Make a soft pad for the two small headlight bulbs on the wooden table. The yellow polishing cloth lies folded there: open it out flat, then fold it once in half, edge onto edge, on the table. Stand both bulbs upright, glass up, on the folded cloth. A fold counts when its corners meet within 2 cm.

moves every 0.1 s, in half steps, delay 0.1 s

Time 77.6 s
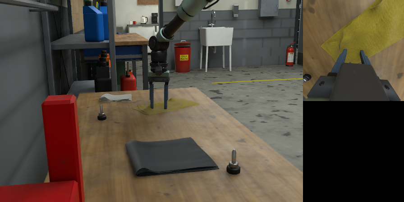C514 R504586571498600500599502488048e547475528

R487504503500498500513
R486504501500500500500
R490504500500500500513
R493504501500500500500
hold
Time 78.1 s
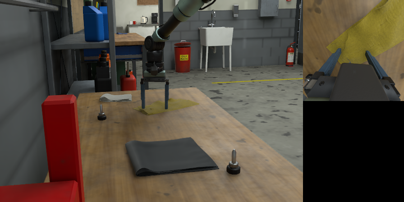C514 R501586571498600500599502488079e544476530

hold
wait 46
R500494500
R500478500
R502462503500496500494
R506456508500494500495
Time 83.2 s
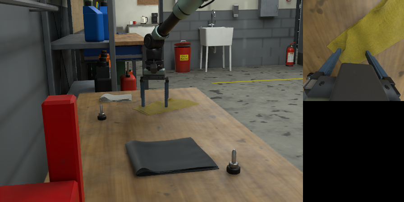C514 R501583571499600500599501488078e544475529

R513460513500488500488
R519468521500478497500
R519476521500476497484
R516484518500480497500
R510492510500488497500
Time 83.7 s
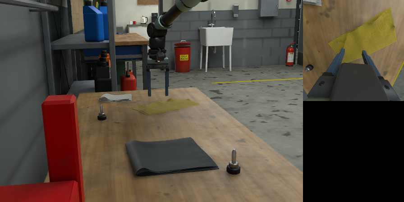C514 R505574576500600500600500505056e547470528

R504498505
Re496494501
hold
hold
R493506501500494500497
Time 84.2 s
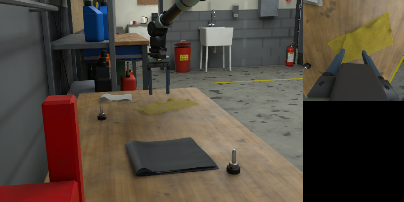C514 R505573577501600500600499508056e546470528

R482512504500486500489
R471518505500478500500
R464524506500474500495
R465526504500474503500
R472526504500478503500
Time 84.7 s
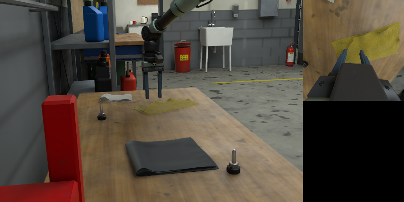C514 R499578578501600500597499526040e543475530

R482532504500488500500
R491536502
R497532500
R499522498
R497510500
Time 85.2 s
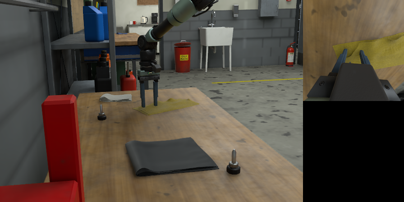C514 R495586578500600500594499533040e541482533

R493506498500500500509
R489506496
R489506496500500500513
R489506496
R492506496500500500510
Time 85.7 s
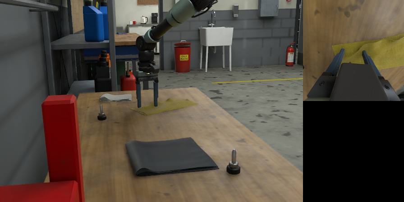C514 R493586578500600500594500533057e540483534

R495506497
R499502498
R499486498e496488498
R502468499499500498497e497472492
R508460504500494500500
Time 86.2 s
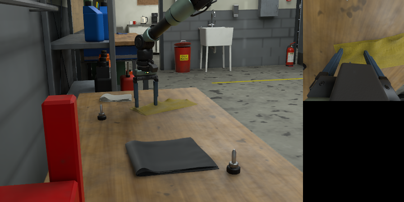C514 R492584577500600500594500533065e539482534

R517464509500486500500
R525478516500478500500
R533490520500470500495
R536496523502466499500
R538496523502466499496
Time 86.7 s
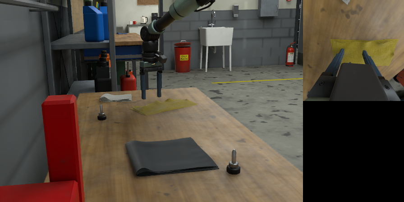C514 R499577581500600500586500551059e543479531

R538496523500466500500
R538496523500464500497
R538496523500464500500e514514499
R538496523500466500496
R538496523500466497500
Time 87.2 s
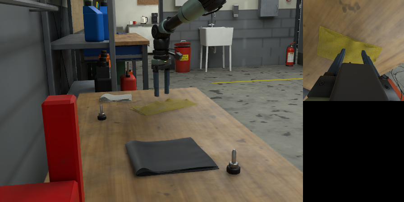C514 R509576588499600500564500576048e548483530

R540496525502466499497
R538496523500466500500
R538496523500466500496
R536496523500466500500
R534496521500470500500
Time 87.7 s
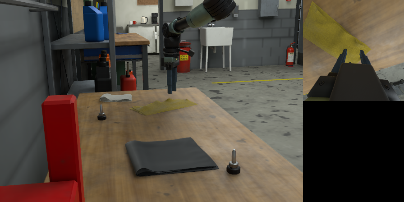C514 R520575594500600500536500593041e554490530

R528498516500476500500
R519498511500484497500
R509498505500492497500
R501500502
hold
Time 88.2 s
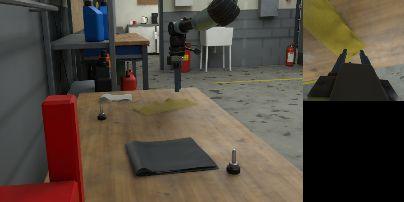C514 R525574598500600500520499598041e558494531

hold
R497502500500506500500
R494506499500514500505
R490508500500522500500
R487510500500528500504
R486510498501532502500
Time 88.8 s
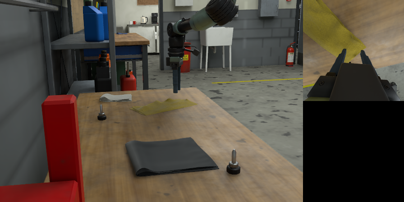C514 R524575598501600501530499595046e556494531

R486510498501532502505
R486510498500532500500e471482502
R486510498500532500503e470480503
R489512499500530500500
R492516499500524500500
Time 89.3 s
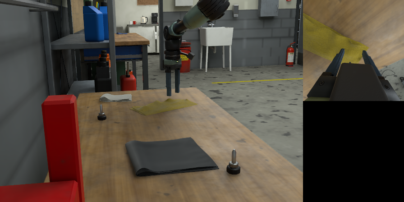C514 R520578597500600501558499582058e549489532

R493526501500514500500
R494536499
R498532501
R500522500
R501510502
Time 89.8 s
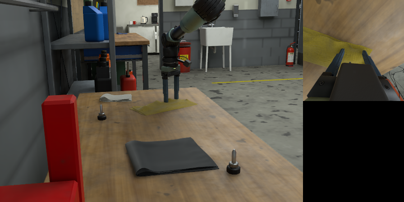C514 R518586597501600501567499575058e546491534

R502506503500500500505
R504506505
R507506505502500499509
R507506505
R507506505500500500505
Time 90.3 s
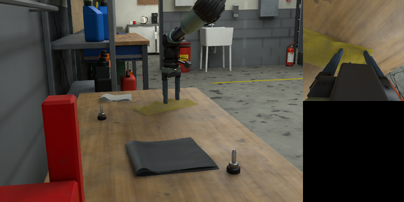C514 R519586598500600501567500574067e546492534

hold
R503502500
R503488500
R500470500
R500462500
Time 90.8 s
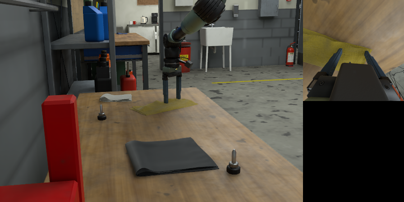C514 R519585598500600501567500574072e546492534

R502464499
R500478500
hold
R500500500
hold
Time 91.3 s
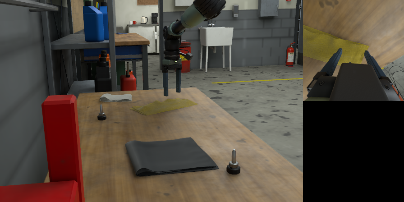C514 R519578598500600501567500574072e547488533

R498498497
R487486493
R472472484500498500500
R456466466500492500500
R440470453501484502496
R429480441501476504500e512476486
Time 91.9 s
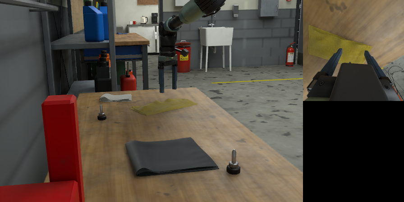C514 R514573594500600501565500576072e547484531

R425492434502470506500e514484489
R424498432502468509500e512492493
R424498432502466509495
R423496431501466507500
R423498431502466506500
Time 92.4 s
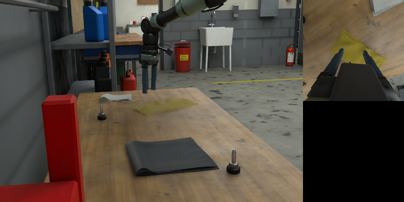C514 R493570576494600502541501591063e550481528

R423498434502466506500
R421496432502466509496e482502509
R424496432502468509500e477500510
R426498431501468507500e473504514
R424498432501468507500e469508519
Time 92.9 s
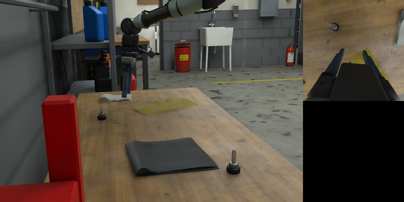C514 R472569557487599501510500600059e546482530

R430496436501470507497e466506521
R446498451499476506500e469502519
R464498467499484506500
R481498482500492503500
hold
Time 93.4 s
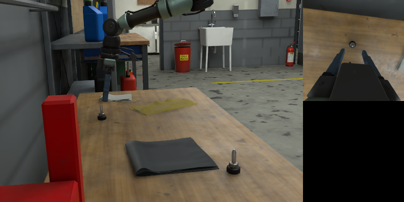C514 R456569542483598498485499599056e538483535

hold
hold
R494518499500500500496
R490534500500500500493
R490546500
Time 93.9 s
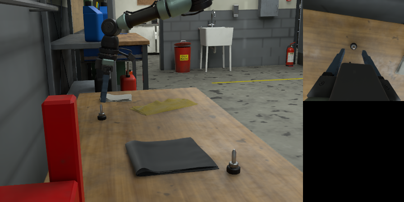C514 R454570541483598498484499599054e537484537

R492552499498500501497
R496550498
R498542501
R500530500
R500520500
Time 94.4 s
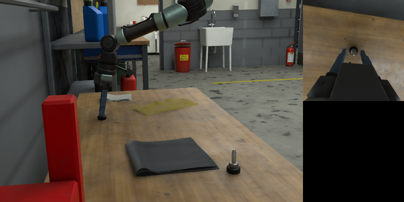C514 R453583541482598497484500599046e533491542

R500510500
R500502500500500500497
R499500498
R499500498500500500483
hold
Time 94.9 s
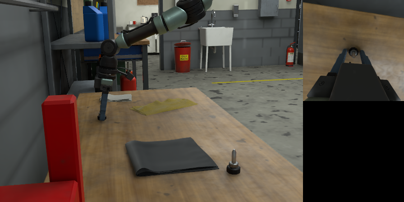C514 R453586541482598497484500599043e533493544

hold
hold
R500500500500500500495
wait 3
R500478500e503482488
R505456503
R528448516500496500500
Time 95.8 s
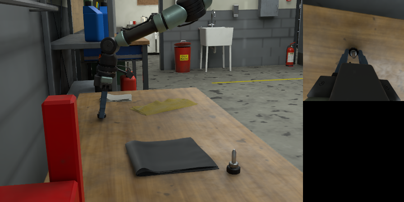C514 R452582541482598497484500599030e533491543

R554452534502490499500
R574470546502488499500e560484456
R585490553500488500500e557494466
R589500555500486500500e557502473
R587500556502486499500e555508480
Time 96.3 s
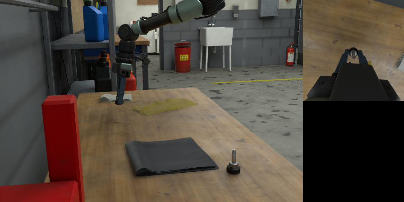C514 R470574552482598495474500597030e547486532

R587500556502486499500e552510485
R589500555502486499500e548512490
R589500555502486499500e546514494
R587500556502486499500e543518497
R587500556500486500500e538520500
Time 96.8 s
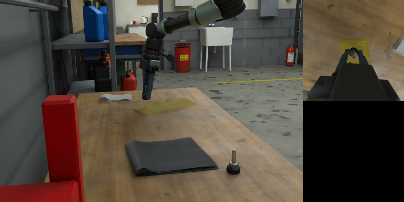C514 R495574568483598494462499592030e562489528

R587500556499486498500e538520500
R587500553500486497500e533522507
R582506550502486499500e532524508
R564520539500490500500
R541534526500494500500
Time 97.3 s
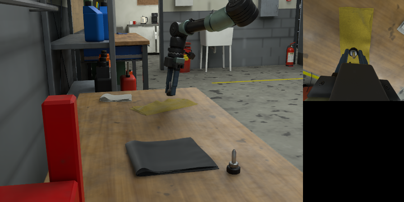C514 R518575582484598492450499586030e572495529

R521540514
R507540505
R500532500
R499518498
R500508500
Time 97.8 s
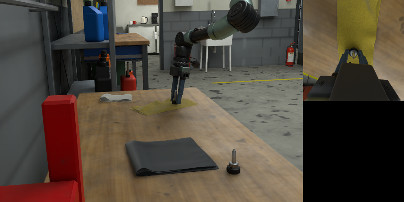C514 R522584585484598491448499586030e574500531

hold
hold
hold
R500500500500500500514
hold
hold
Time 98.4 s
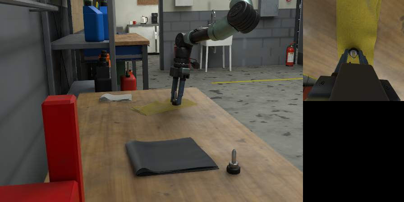C514 R522585585484598491448499586039e574501532

hold
R500490500499500498505
R500472500
R500450500500500497506
R500426497503500495500
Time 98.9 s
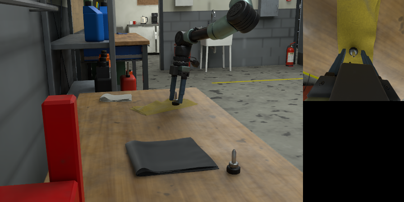C514 R522581585485598491448500586055e574499531

R505426474501494494500
R511446436494486499500e537450476
R514466408492480503500
R514478395492478503500
R515482392491478505500
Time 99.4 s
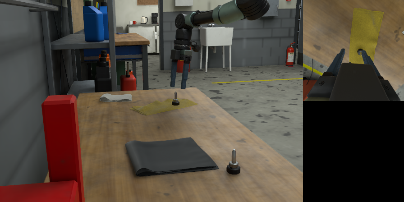C514 R524566572487598488441502580055e582489526

R516484391491478505500
R516484391491478505500e562452502
R516484391491478505500e555456505
R516482391491478505500e552462508
R516482391491478505500e543468510
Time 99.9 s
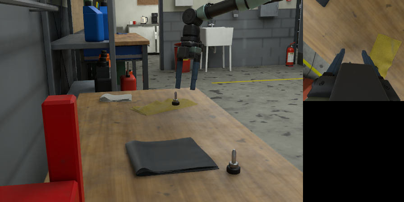C514 R528561542487596477425505566055e601476526

R516482391491478505500e536474510
R517484392491476505500e527480509
R517484392491476505500e521482507
R515482392491478505500e514486505
R515482392491478505500e507490502
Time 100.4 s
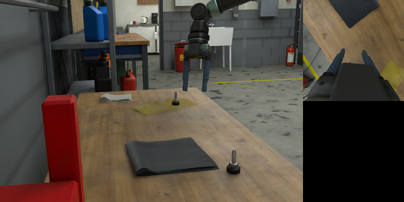C514 R533557512489594467412506547055e610468528

R517482392491478505500e503490500
R517482392491478505500e503496500
R517482392489478506500e496500498
R517484392491478505500e488500494
R517482392491478505500e480500490
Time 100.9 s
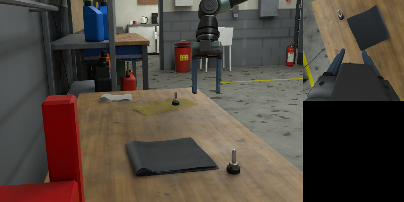C514 R538552482493590457404505527055e610467528

R519482394491478505500e477504490
R517480392489478506500e470506488
R517482395491478505500e465506487
R516482396491478505500e460510488
R515486412491482505500e460510488
